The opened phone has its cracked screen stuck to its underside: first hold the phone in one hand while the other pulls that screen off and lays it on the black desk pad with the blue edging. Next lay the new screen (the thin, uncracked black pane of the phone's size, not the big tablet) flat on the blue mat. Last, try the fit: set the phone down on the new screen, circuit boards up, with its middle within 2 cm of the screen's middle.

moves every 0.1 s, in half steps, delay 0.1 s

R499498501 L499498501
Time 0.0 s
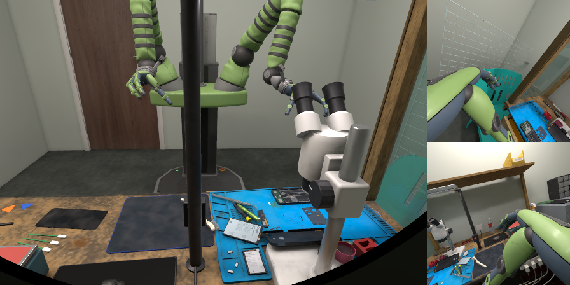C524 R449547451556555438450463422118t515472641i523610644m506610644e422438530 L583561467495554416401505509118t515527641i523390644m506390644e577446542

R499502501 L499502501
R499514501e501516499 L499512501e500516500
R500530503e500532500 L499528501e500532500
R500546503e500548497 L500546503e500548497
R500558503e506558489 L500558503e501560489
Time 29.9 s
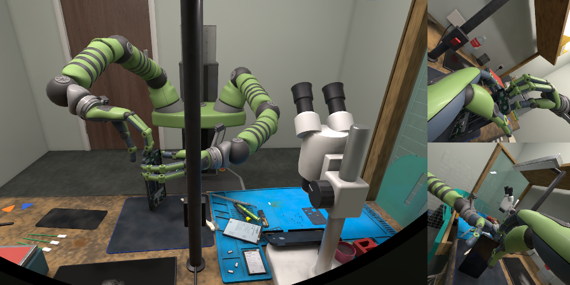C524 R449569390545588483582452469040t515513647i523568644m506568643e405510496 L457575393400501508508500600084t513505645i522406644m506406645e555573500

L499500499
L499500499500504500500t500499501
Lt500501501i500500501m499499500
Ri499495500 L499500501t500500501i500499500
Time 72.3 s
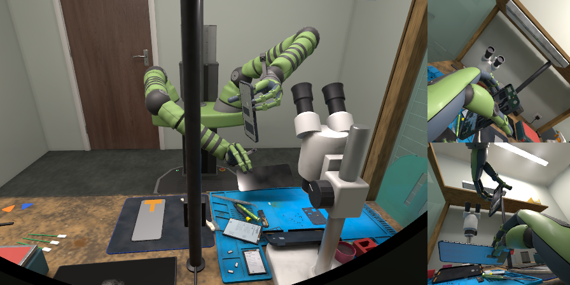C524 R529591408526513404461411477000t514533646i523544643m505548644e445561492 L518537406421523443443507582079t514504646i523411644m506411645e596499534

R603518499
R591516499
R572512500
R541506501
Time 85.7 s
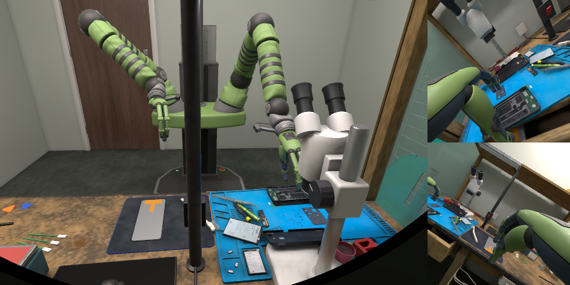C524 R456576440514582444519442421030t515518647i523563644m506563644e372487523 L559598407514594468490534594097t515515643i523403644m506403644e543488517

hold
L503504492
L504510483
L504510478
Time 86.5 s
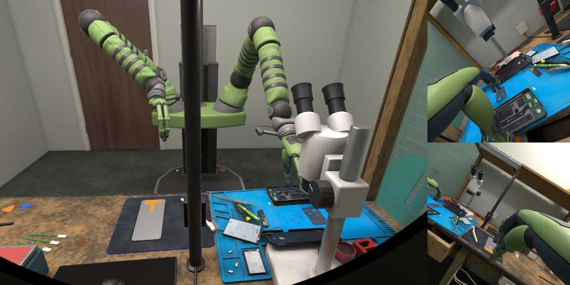C524 R456576440514582444519442421030t515518647i523563644m506563644e372487523 L560600402514594468490534594098t515515642i523403644m506403644e543492514

L502498487
L502498487
L503498489
hold
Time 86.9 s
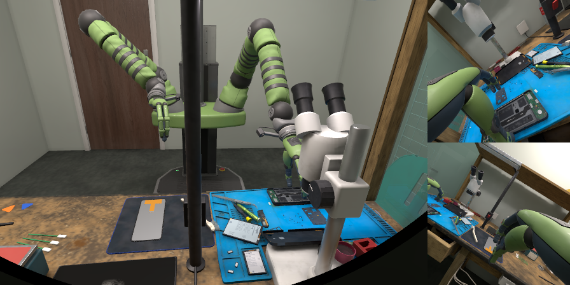C524 R456576440514582444519442421030t515518647i523563644m506563644e372487523 L561600399514594468490533594099t515517642i523403644m506403644e543493513

L502496496
Lt499497501
hold
Lt499495501
hold
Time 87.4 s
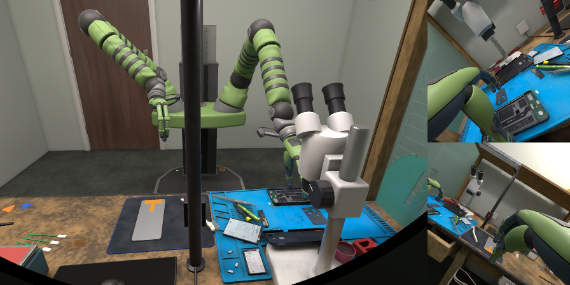C524 R456576440514582444519442421030t515518647i523563644m506563644e372487523 L561600399514594469490533594099t515517643i523403644m506403644e543494512

Lt499495501
Lt499494501
hold
hold
Lt500494500
Lt500493500
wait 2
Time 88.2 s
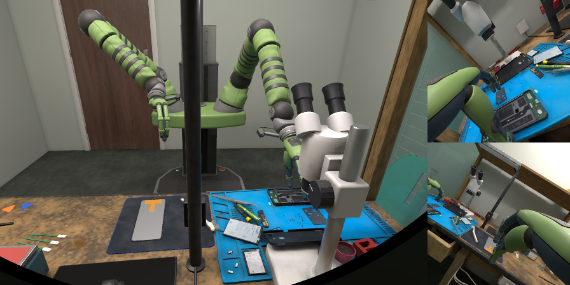C524 R456576440514582444519442421030t515518647i523563644m506563644e372487523 L561600399514594469490533594097t515515643i523403644m506403644e543494513

hold
hold
hold
Lt500500501
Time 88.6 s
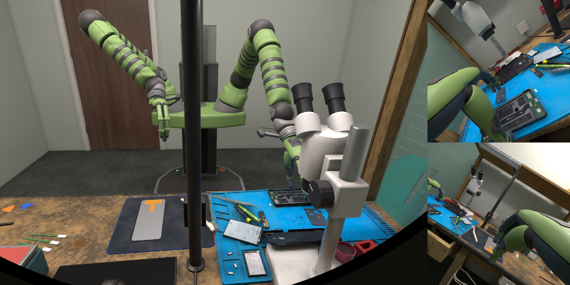C524 R456576440514582444519442421030t515518647i523563644m506563644e372487523 L561600399514594468490533594094t515512643i523403644m506403644e543494512

Lt500504500
Lt500504500
L500500503
hold
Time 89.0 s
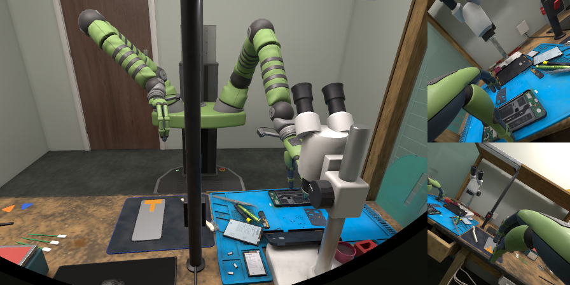C524 R456576440514582444519442421030t515518647i523563644m506563644e372487523 L561600399514594468490534594098t515516643i523403644m506403644e543494512

Lt501495501
Lt500501498
Lt500502497
hold
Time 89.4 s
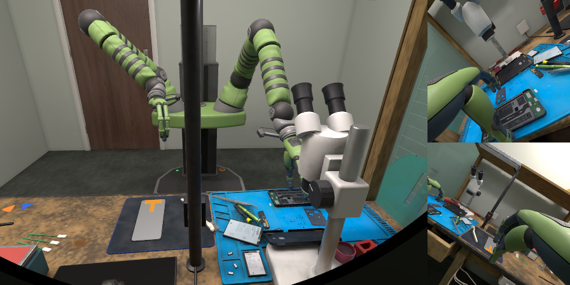C524 R456576440514582444519442421030t515518647i523563644m506563644e372487523 L561600399514594468490533594096t515514644i523403644m506403644e543494512

hold
L500492506t500500501
L499484511t500500501
L499466514
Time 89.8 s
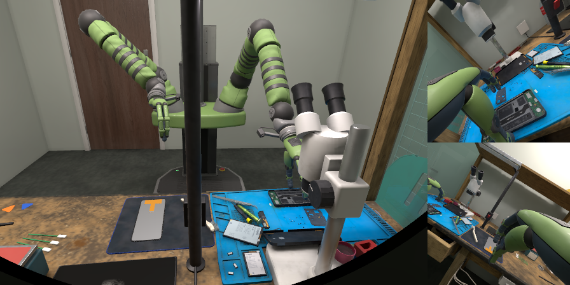C524 R456576440514582444519442421030t515518647i523563644m506563644e372487523 L561599399514594468490534594098t515515643i523403644m506403644e543493513

L500450518
L496438528
L491430543
L482424567
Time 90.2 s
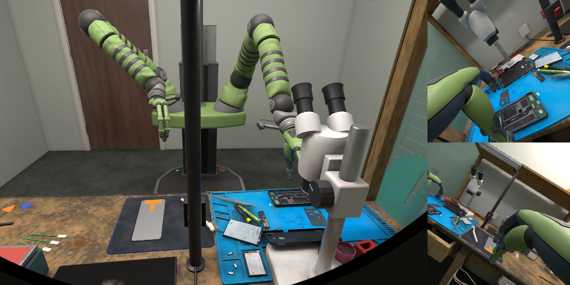C524 R456576440514582444519442421030t515518647i523563644m506563644e372487523 L560591402514594468490534594097t515515643i523403644m506403644e542485519

L475422586
L473420599
L473420602
L473422602
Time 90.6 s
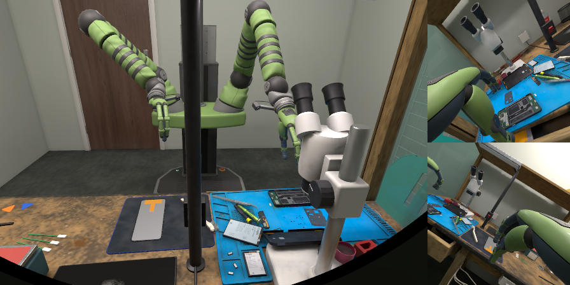C524 R456576440514582444519442421030t515518647i523563644m506563644e372487523 L556578417514593467490534593097t515515643i523403644m506403644e539471534

L473424599
L478436584
L485452564
L491472538
